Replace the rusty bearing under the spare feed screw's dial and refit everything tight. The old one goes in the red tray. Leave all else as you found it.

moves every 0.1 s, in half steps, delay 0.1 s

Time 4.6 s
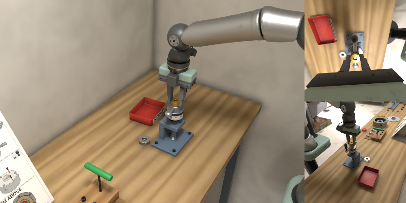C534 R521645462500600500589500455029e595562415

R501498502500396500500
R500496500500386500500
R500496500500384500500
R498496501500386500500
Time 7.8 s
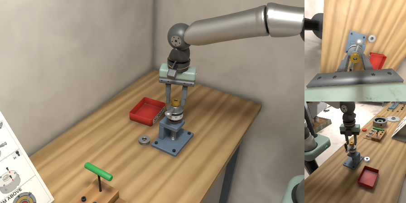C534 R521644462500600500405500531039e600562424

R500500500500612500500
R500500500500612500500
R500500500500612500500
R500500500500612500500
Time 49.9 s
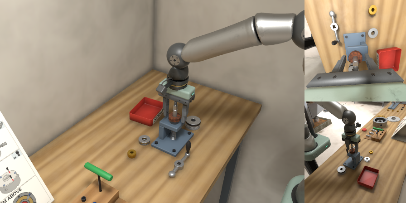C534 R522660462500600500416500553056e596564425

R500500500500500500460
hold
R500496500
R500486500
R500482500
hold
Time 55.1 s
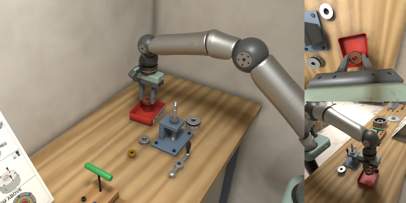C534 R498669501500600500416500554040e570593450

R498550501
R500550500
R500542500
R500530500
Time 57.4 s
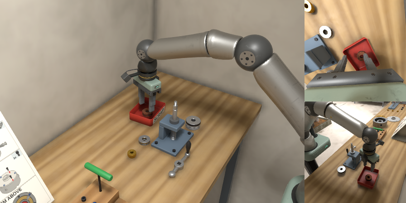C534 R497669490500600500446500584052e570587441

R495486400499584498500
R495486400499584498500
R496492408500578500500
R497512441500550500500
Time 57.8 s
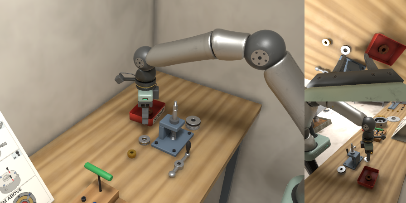C534 R496666468500600500506500600056e571579426

R498532475498522501503
R500530496
hold
R500502500
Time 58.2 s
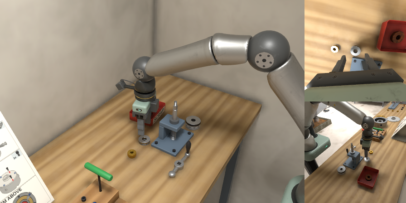C534 R496670460500600500530500595059e571578422

hold
hold
hold
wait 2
R501518502
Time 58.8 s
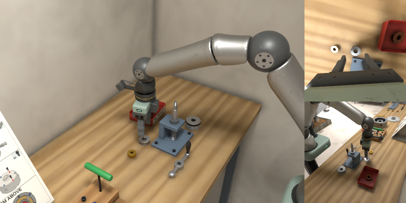C534 R496671460500600500530500596059e571578422

R499538503
R498548501
R500546500
R501540502
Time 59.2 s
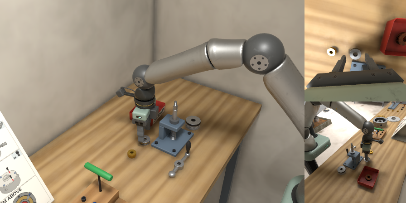C534 R496679460500600500530500596059e568580423

R501530502
R500518500
R500508500
hold
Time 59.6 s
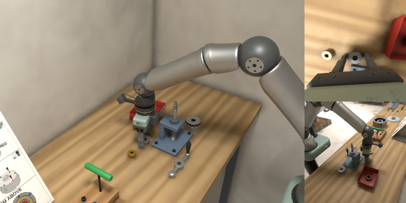C534 R496684460500600500530500596059e566582424

hold
R499500498500500500460
R499500498500500500460
R500500500500500500460
R500500500500500500490
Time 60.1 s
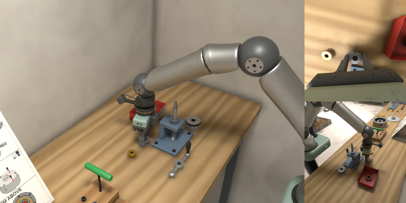C534 R496685460500600500530500596041e566582424

R500500500500500500490
R500500500500500500490
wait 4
R500480500
R500458500
R500432500500490500500
R500416500500480500500
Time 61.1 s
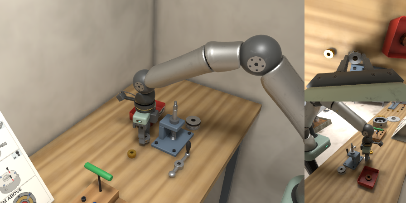C534 R496680460500600500530500596041e568581423

R507406501500476500500
R513408501500474500500
R527412502500472500500e538468486
R545418503499472498500
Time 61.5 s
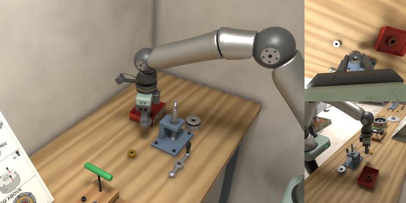C534 R497661460499600500513500599041e575575422

R562428502499474498500
R572438507500474500500
R574442506500474500500
R569448504500476500500
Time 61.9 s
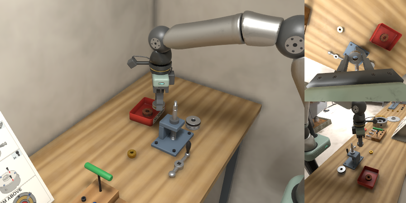C534 R509645461500600500492500600041e587566419

R551476502499484498500
R531504502501490497500
R512512502
hold
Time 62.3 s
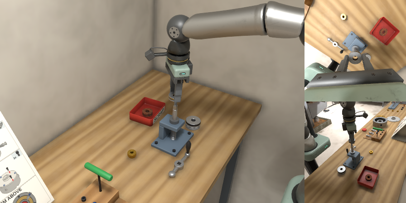C534 R521639462500600500479500598041e597561417

hold
hold
R500506500
R500512500
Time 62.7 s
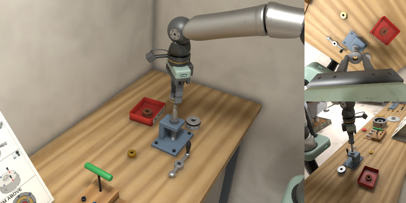C534 R521640462500600500478500598041e597561417

R500522500
R500530500
R500534500
R500534500
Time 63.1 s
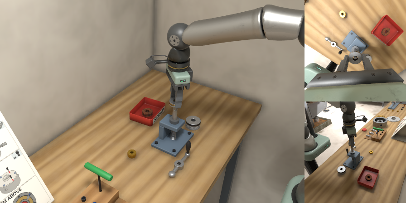C534 R521645462500600500478500598041e596562417

R500532500
R500528500
R500518500
hold
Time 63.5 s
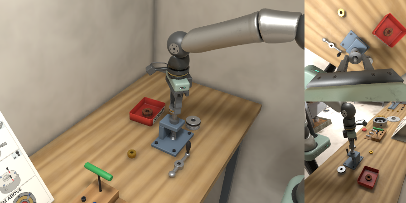C534 R521651462500600501478499598041e595562418

hold
R498500501500500500500
hold
hold
hold
R500500500
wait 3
R500500500500500500510
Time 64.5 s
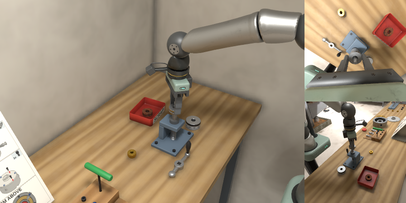C534 R521651462500600501478499598041e595563418

R500500500500500500508
hold
R500496500
R500490500
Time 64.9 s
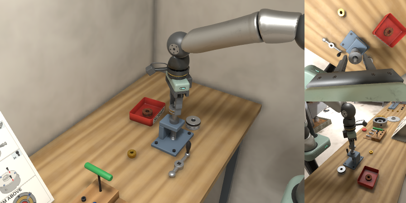C534 R521651462500600501478499598049e595563418

R500484500
R500480500
R502484499
hold
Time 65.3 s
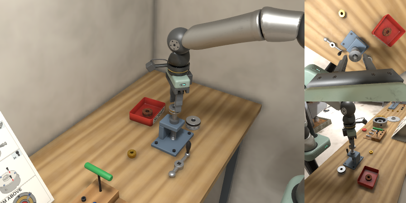C534 R521647462500600501478499598049e596562417

hold
R498500501498500501473
hold
R500500500500500500500
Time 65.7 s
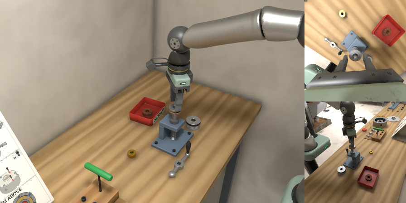C534 R521647462500600500478500598031e596562417

hold
R500502500
R501512502
R500522500
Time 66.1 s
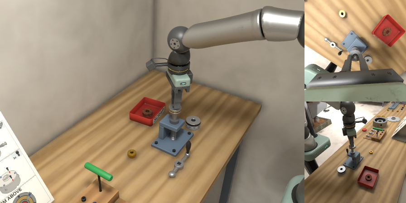C534 R521647462500600500478500598022e596562417

R500526500
R500532500
R500542500
R499546498
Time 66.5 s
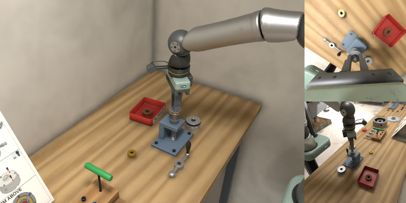C534 R521650462499600501478499598022e595562418

R499548498
R499550498
R500550500
R500546500
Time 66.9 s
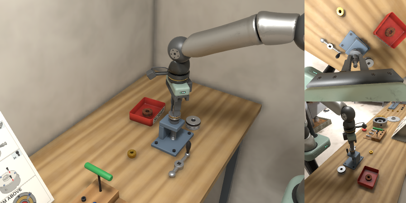C534 R521655462499600501478499598022e594563419

R499536498
hold
hold
R499496498
R499462498
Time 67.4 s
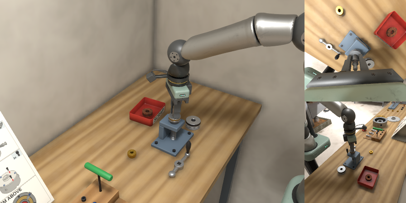C534 R521657462499600501478499598022e593563419

R500420500
R503404503500496500513
R514444518500478500500
R531494533500458500512
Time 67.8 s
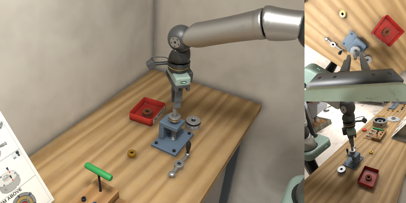C534 R521643462500600500477500597035e597562417

R543536545500450500500
R548558552500448500513
R549566555500448500500
R549566555500448500511
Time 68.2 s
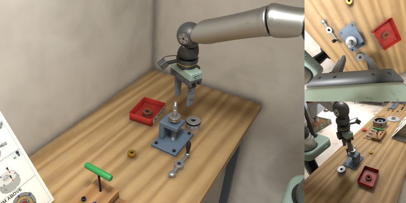C534 R530648472500600500445500583060e599561421

R548568553500450500500
R544568549502456499500
R528560531502472499500
R511546511500488500500
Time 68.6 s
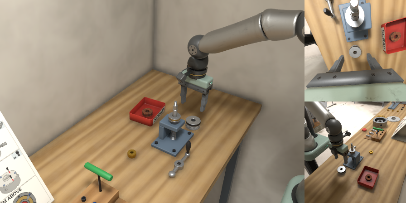C534 R540663483500600500418500558071e599563428

R503528501
R500512500
hold
hold
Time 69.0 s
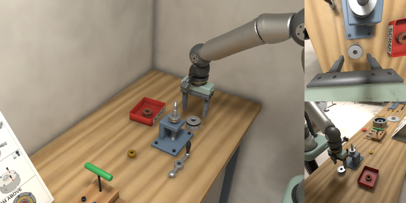C534 R542670485500600500415500553071e598565430

hold
R500518500
R500536500
R500546500
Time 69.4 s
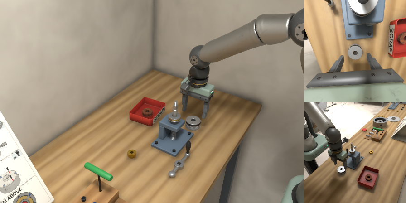C534 R542672485500600500416500554071e597565431

R500546500
R500540500
R500532500
R500518500
